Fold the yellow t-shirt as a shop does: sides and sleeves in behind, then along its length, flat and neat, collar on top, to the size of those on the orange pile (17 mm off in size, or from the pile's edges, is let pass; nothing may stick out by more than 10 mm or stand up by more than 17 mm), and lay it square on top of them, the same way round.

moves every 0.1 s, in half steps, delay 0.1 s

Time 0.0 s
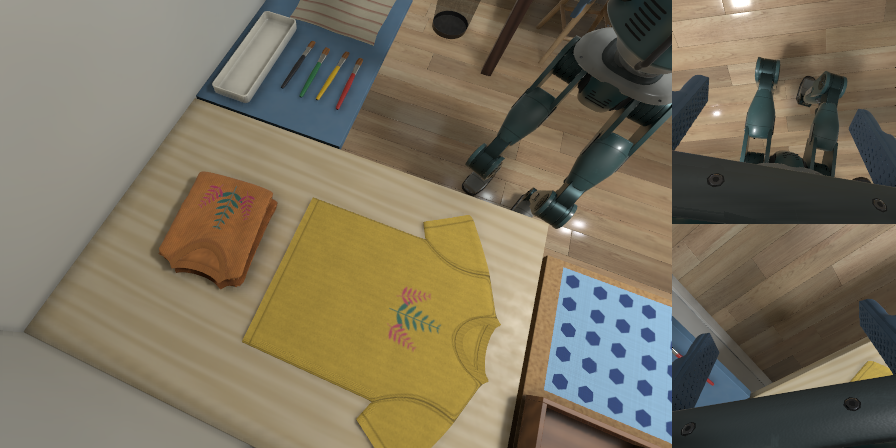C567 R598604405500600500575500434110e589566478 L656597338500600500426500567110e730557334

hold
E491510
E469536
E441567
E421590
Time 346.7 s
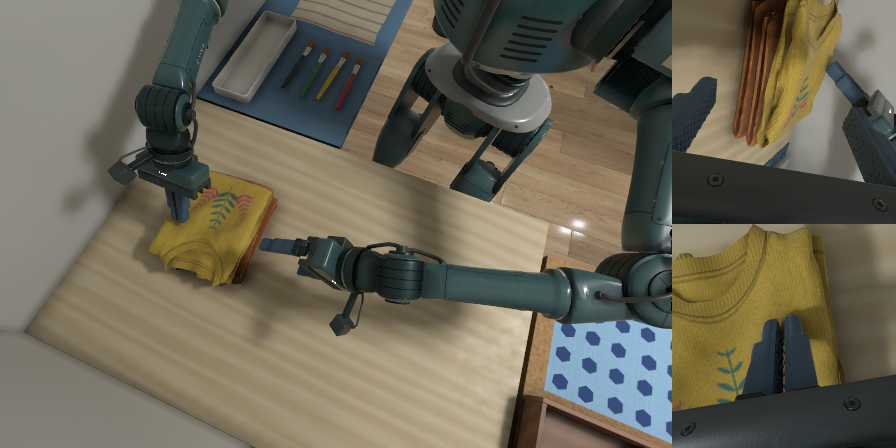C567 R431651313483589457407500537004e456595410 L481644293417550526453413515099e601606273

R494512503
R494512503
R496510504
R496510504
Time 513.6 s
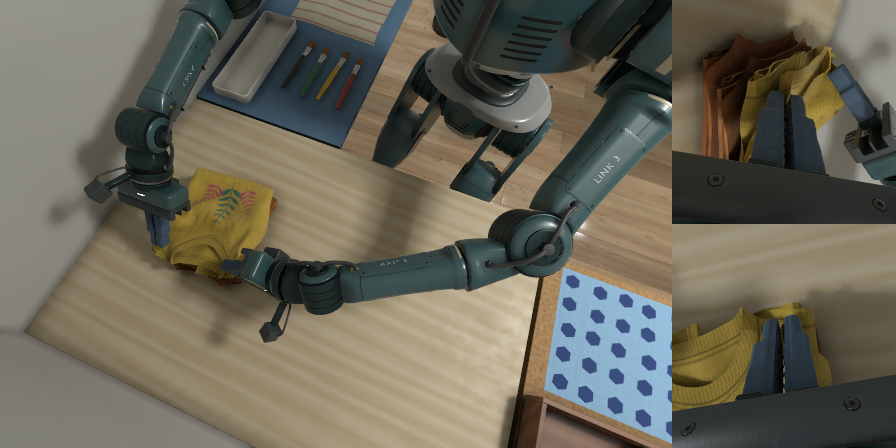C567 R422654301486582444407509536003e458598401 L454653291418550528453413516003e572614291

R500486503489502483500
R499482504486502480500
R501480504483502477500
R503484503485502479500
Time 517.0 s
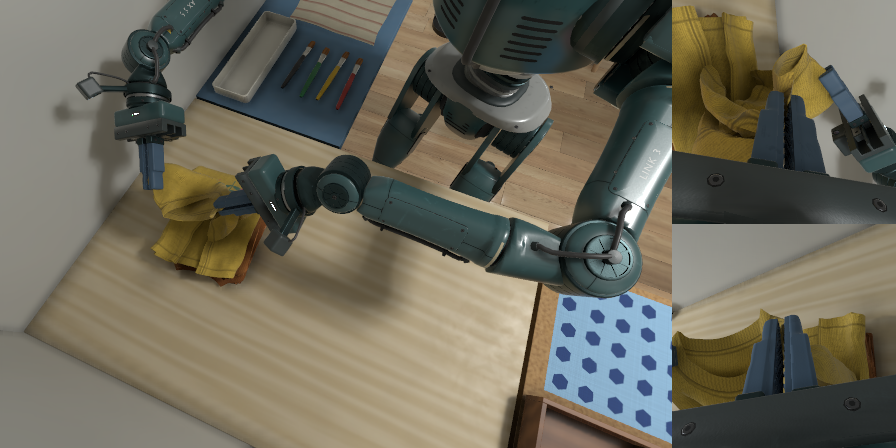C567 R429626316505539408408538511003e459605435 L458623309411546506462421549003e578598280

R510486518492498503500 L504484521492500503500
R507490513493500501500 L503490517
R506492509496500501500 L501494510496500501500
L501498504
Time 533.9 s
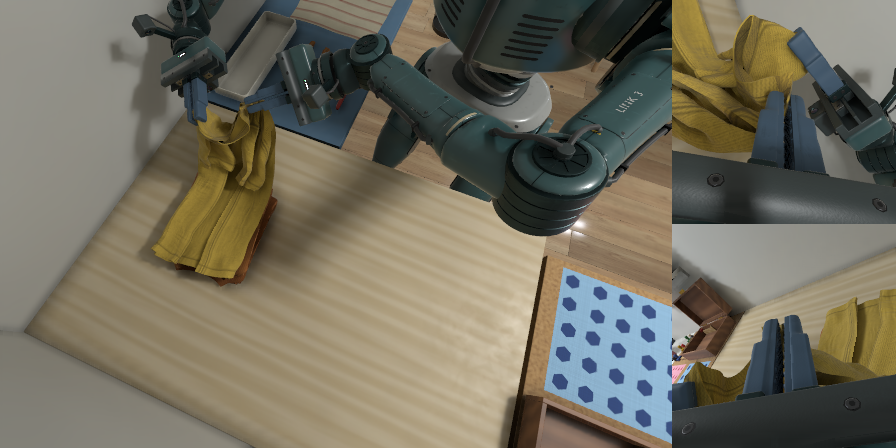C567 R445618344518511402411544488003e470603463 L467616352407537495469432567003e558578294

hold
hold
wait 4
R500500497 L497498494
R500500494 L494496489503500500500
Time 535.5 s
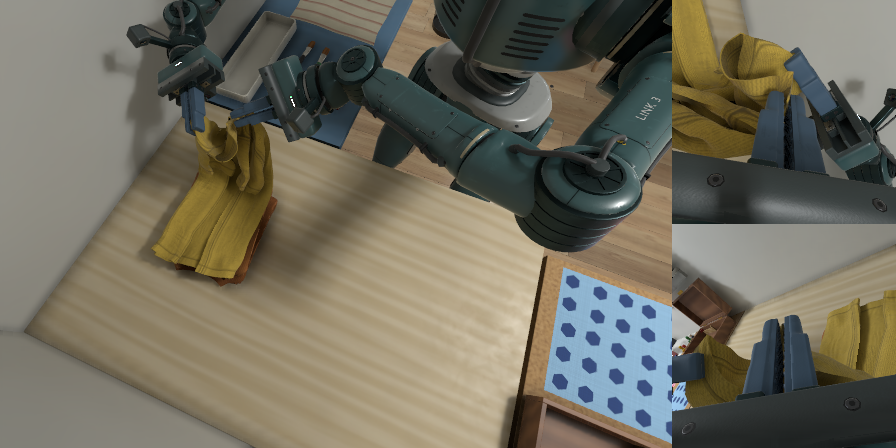C567 R445618338520513403412547489003e468604459 L462614342409542500466426559003e562577289

R497502483503498497500 L490500473510500496500
R497502483503498497500 L490502473513500496500
R496502484504500496500 L492502475513500496500
R496502484504500496500 L492502475513500496500
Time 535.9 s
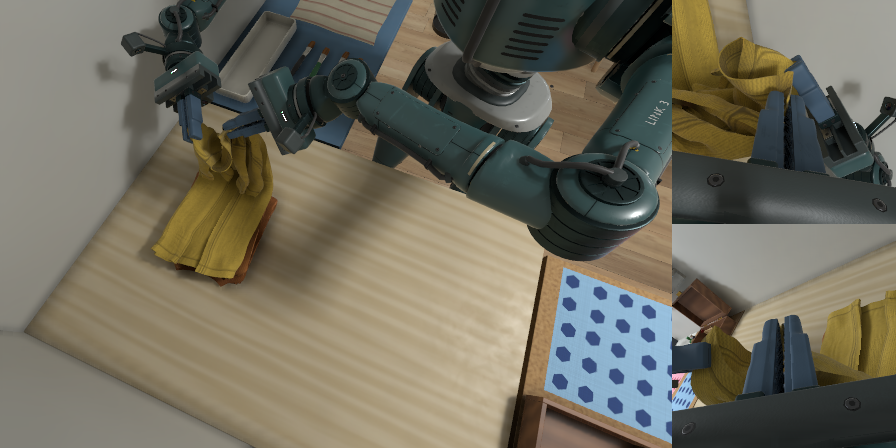C567 R444619335520515403414549489003e467606456 L460614337410544504464423552003e565576286

R496502482503498497500 L492502475511500494500
R494506480503498497500 L492504472511500494500
R494506480504498496500 L492504472513500496500
R493506482 L492506472513498496500
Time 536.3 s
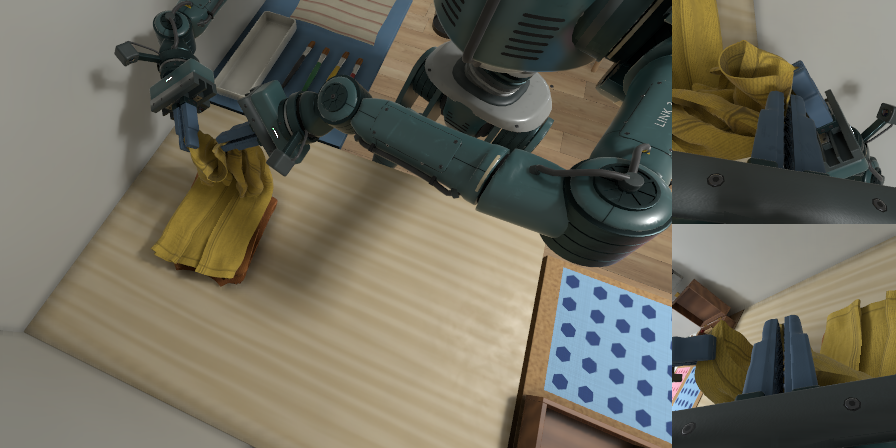C567 R443620331522517404415552490003e465607451 L458614331412547508461420546003e567575285

R494506483504500499500 L493506476510500496500
R494504486503500497500 L494506480508500497500
R497502489 L496504484507500499500
R497502492501498499500 L499502490506500497500
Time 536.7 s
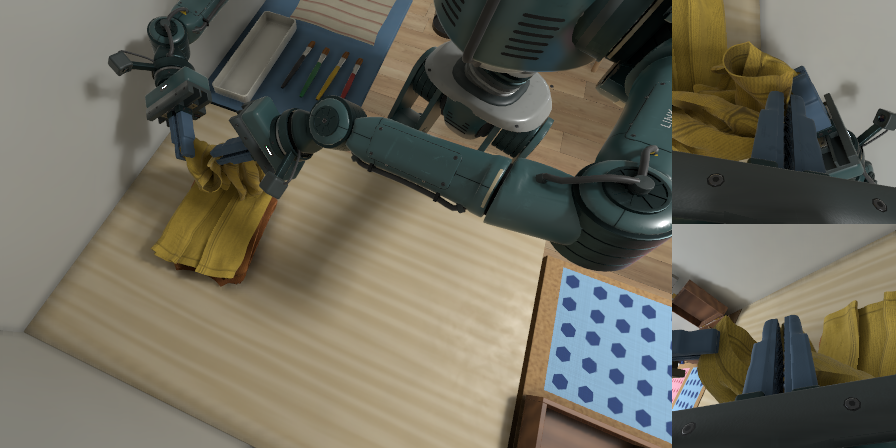C567 R442621327522519404416553491003e464607447 L457616326413549511459418540003e569575283

hold
hold
L500502500
hold
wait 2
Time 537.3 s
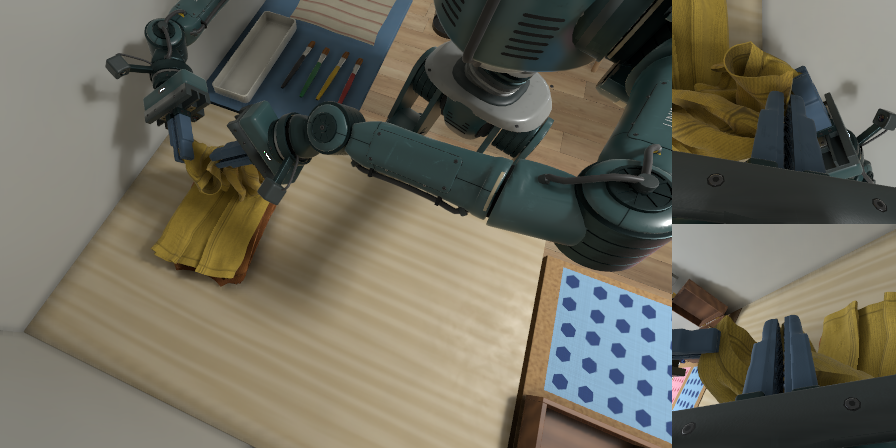C567 R442621327523519405416554491003e463608446 L457616325414549512458418538003e569574283

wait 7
R499500496 L497502497
R499502493501500499500 L494504491501500501500
R497504489 L490508487501500504500
R494506486504500499500 L489510483501500504500
R492506483504500499500 L487512482501500504500
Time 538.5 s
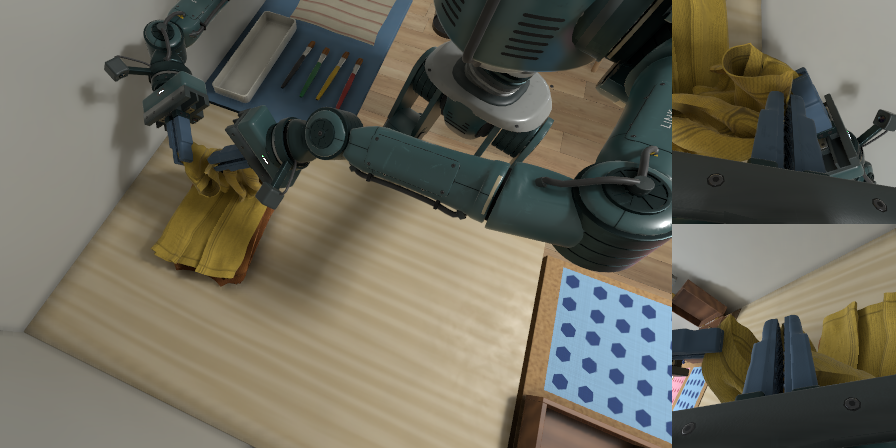C567 R441621326523520405416554491003e463608445 L456616324414549512459417538003e569575283

R492506483504500499500 L487512482503502503500
R493508484504500499500 L487512482501502504500
R493508484504500499500 L489512483501502504500
R492508483504500499500 L489512483501500504500
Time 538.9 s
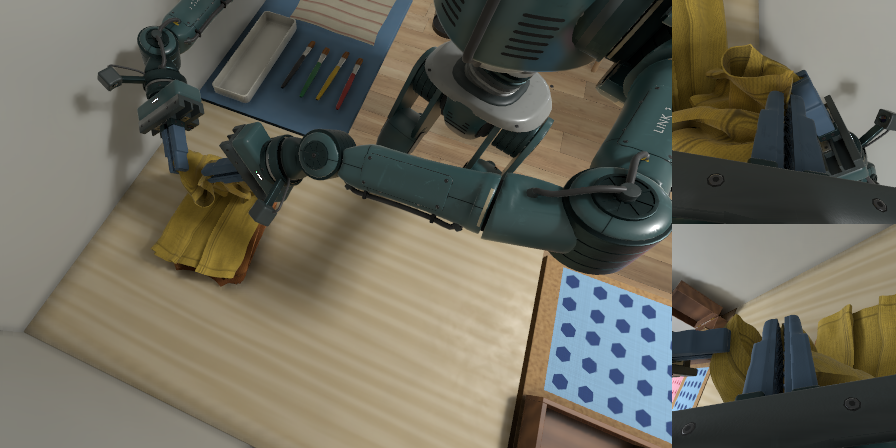C567 R440623322523523405417555493003e462608440 L453619320412546514462416538003e569578283

R492508483506500497500 L489512483503500503500
R492510483506500497500 L490514484
R490512484507500499500 L490516482503500500500
R489512483508500497500 L490516482
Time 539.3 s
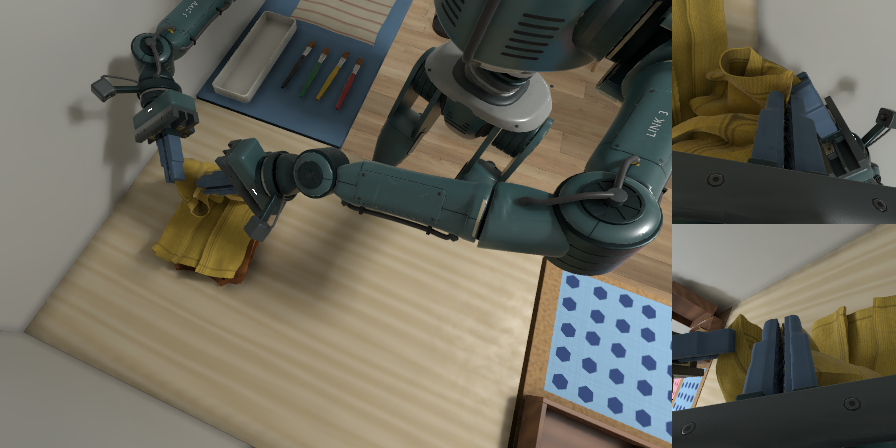C567 R438625318524526406418557495003e461608436 L451622316411544515464414537003e568580284

R487514482510502499500 L490514482503500500500
R489514480510502499500 L493514482
R490516482508500497500 L493514482503500500500
R489516483508500497500 L493516482503500497500
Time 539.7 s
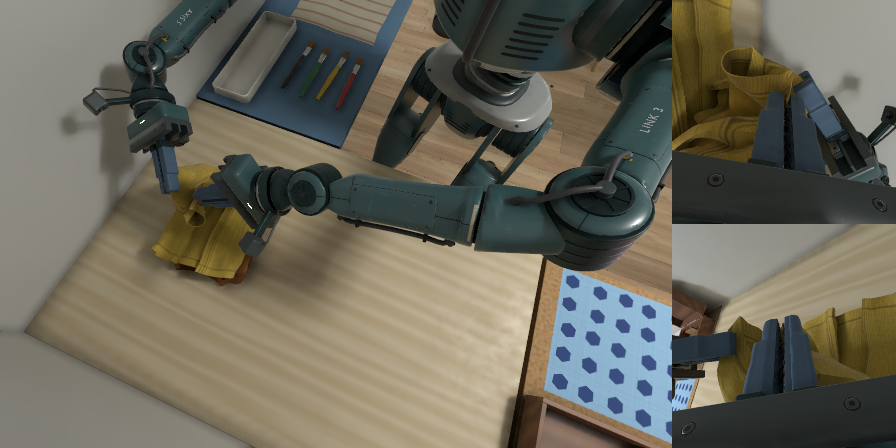C567 R435628314523532408419558500003e459608430 L449625312411544515464414535003e567580285

R489516483510502499500 L493518482503500497500
R487516484510502499500 L494516483
R489516486508500497500 L496518484503500500500
R487516487507500499500 L496518484504500499500
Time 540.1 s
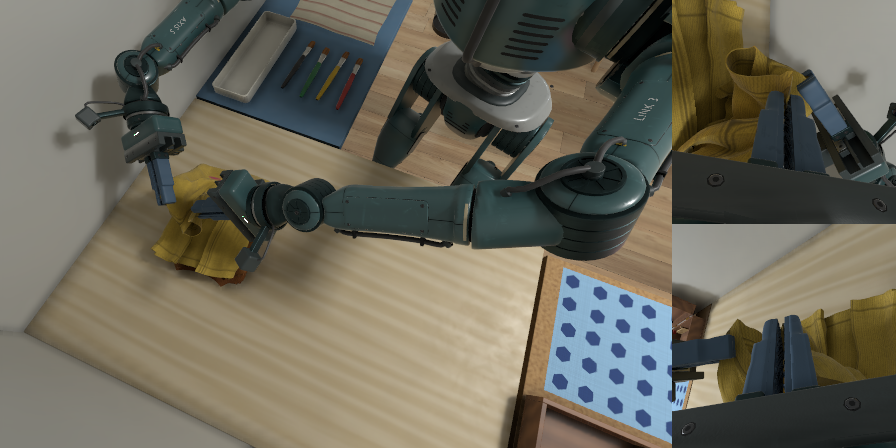C567 R433631310523538410419559504003e459607424 L447629309412544516463414534003e564577287

R489518489508502500500 L494518483504498499500
R489518489508502500500 L496518484504498499500
R487516487510502499500 L499518484504500499500
R489518489510500499500 L499518484504500499500
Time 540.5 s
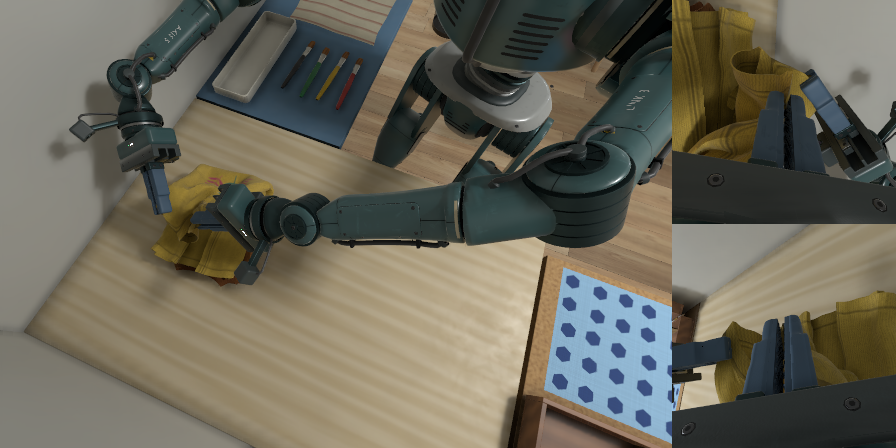C567 R431635308523543413420559508003e458606419 L446633305412545517462413531003e561575290

R489518489508500500500 L499520484504500499500
R490520490508502500500 L500522486506500497500
R490518490510502499500 L500520486
R492518491508502500500 L500518489504500499500
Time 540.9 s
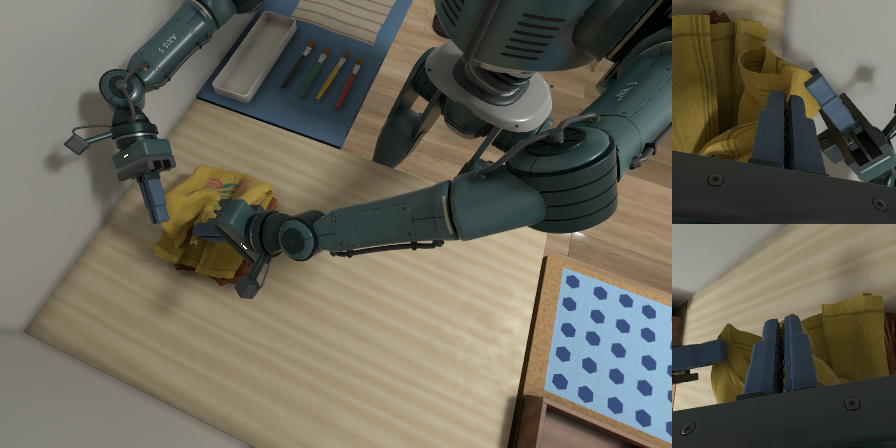C567 R428639305523549416420559512003e459606413 L446638302413545519461412528003e558574293

R493516493507500499500 L500516492e497514503
R494510494506500500500 L501512493503500500500e503514497
R496506496 L501508496e503514494
Le501504499
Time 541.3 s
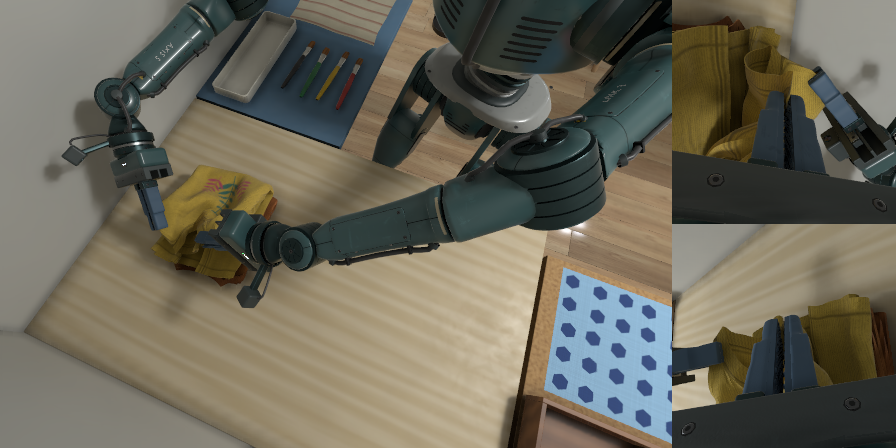C567 R427642304523553418421559516003e459605409 L446641300413546520460412526003e558576294

hold
hold
hold
hold
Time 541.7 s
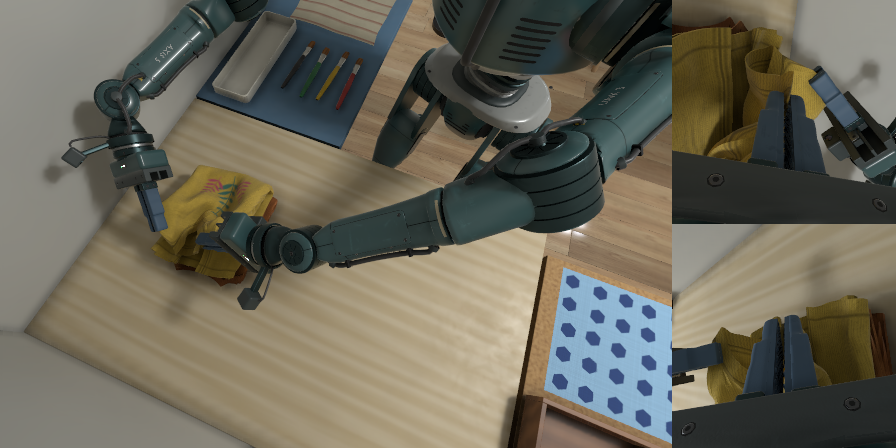C567 R427642303523553419420558516003e459606408 L446641300413545520460412526003e558577294

hold
L500500500501500499500
hold
hold
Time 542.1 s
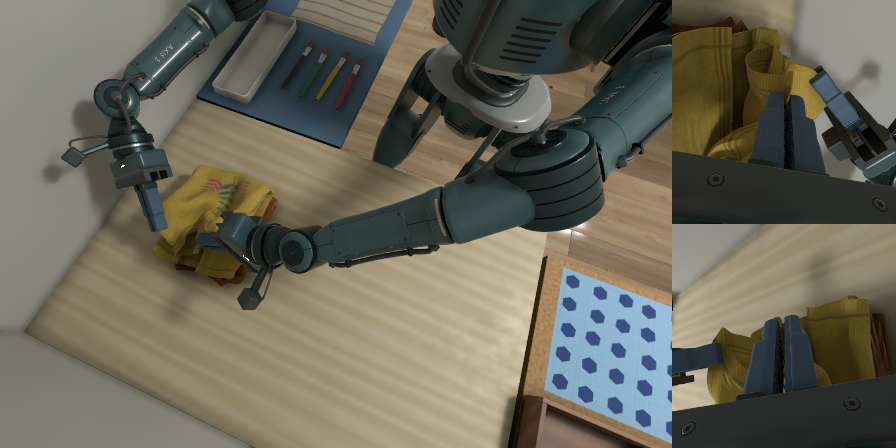C567 R427642303523553419420558516003e459606408 L446641300413546521460412526003e558577294

L500502500
hold
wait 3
R500502500501500499500
R499504499 L499504499
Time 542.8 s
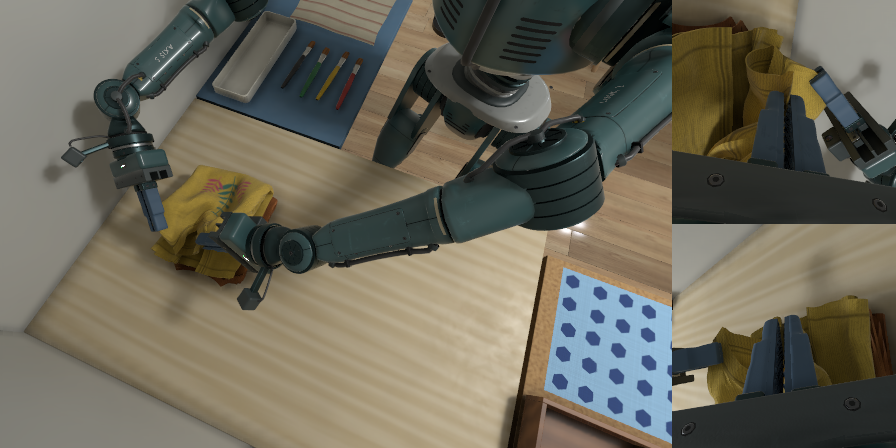C567 R427642304523553419420558516003e459606408 L446641300414546521460412525003e557576294

R497506497504500499500 L499508496503500500500e501512499
R494508497506502500500 L499514496504500499500e501518499
R493512496508502500500 L500516492504500499500
R496516496508500500500 L500518492504500499500
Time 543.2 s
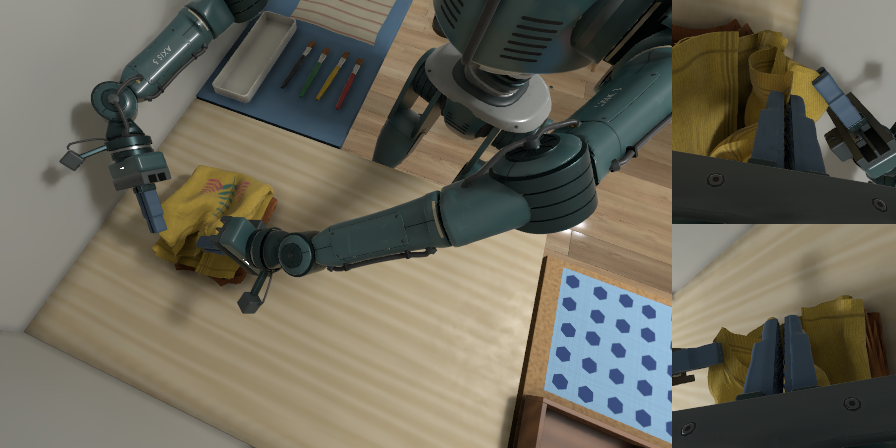C567 R426643303523555420421558518003e459605406 L446643299414546521459412524003e557579294

R496514496508500500500 L500516492506500497500
R494514497508500500500 L503516494506500497500
R493512496508502500500 L504516493506500497500e501518499
R493514496508502500500 L506516492e504522493
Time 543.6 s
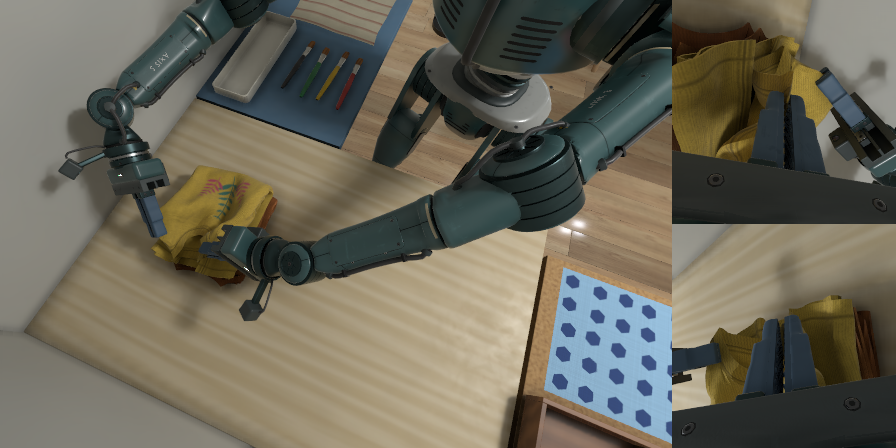C567 R424647302523561424421557522003e460604402 L447647297415547523458412521003e556581296

R494514497507500499500 L507514490504500499500
R494512497507500499500 L510514490506500497500
R494512497507500501500 L510514490504502496500
R494514497507502501500 L511514489504502496500
